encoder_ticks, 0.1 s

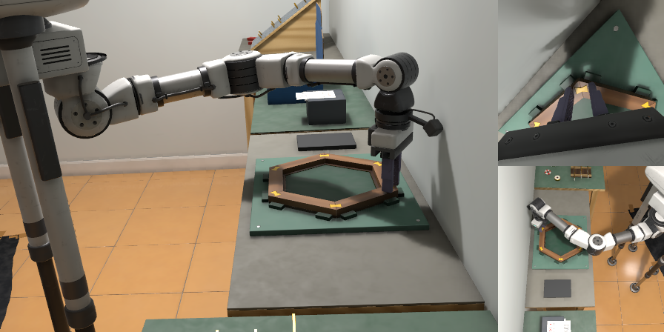R joints 9 94 87 68 87 95 169, 702 -432 866, 0 1 -100, -91 -41 0, 27. Torso joints 549. Camera -61 -1130 1327, 49 79 -38, 83 -55 -7
2153,3121,3036,2818,3039,3131,3969,27,549

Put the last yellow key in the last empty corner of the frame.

2155,3126,3033,2814,3036,3136,3970,27,549
